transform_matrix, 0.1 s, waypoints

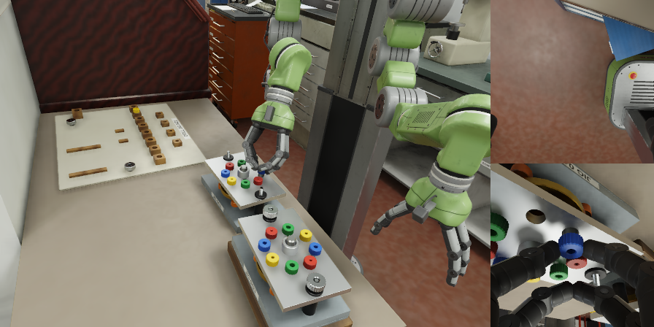R 450 129 101, 45 23 -86, -44 90 0, 15, tips 18 -16 146, 18 15 146, -18 6 142, -18 -5 142. L 358 467 72, 0 0 -100, 0 -100 0, 126, tips 18 74 147, 18 -74 147, -18 -74 147, -18 74 147. Base. Camera 914 590 520, -57 -63 -53, -77 64 7
right matrix: -0.774 -0.442 0.454 0.450 -0.379 0.897 0.228 0.129 -0.508 0.005 -0.861 0.101; gripper: 0.015; thumb: 0.018 -0.016 0.146; index: 0.018 0.015 0.146; middle: -0.018 0.006 0.142; ring: -0.018 -0.005 0.142
left matrix: 1.000 0.000 -0.002 0.358 0.000 -1.000 -0.002 0.467 -0.002 0.002 -1.000 0.072; gripper: 0.126; thumb: 0.018 0.074 0.147; index: 0.018 -0.074 0.147; middle: -0.018 -0.074 0.147; ring: -0.018 0.074 0.147
base: 0.000 0.000 0.000

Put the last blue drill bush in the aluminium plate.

right matrix: -0.774 -0.440 0.455 0.450 -0.377 0.898 0.227 0.129 -0.509 0.004 -0.861 0.098; gripper: 0.000; thumb: 0.018 0.000 0.139; index: 0.018 -0.010 0.135; middle: -0.018 -0.006 0.136; ring: -0.018 0.007 0.135
left matrix: 1.000 0.000 -0.001 0.358 0.000 -1.000 -0.001 0.467 -0.001 0.001 -1.000 0.073
